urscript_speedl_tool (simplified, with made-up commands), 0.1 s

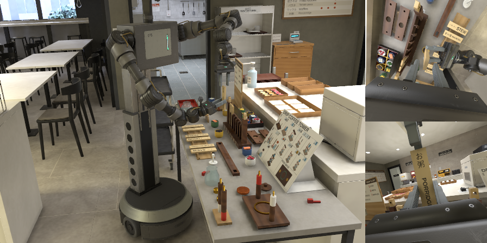R 226 594 1960, 90 -33 28, 30 0 -95, 35. L 232 490 1962, 0 100 0, -95 0 -30, 34. Base. Camera 855, -1 35 94, 100 3 0

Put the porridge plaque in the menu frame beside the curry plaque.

right: speedl(in_tool([0.000, 0.000, 0.000, 0.00, 0.00, 0.00]), a=5)
right: rq_move(255)
left: speedl(in_tool([0.006, 0.002, 0.091, 0.02, -0.10, 0.09]), a=5)
left: rq_move(176)
set_base([0.000, 0.000, 0.00])
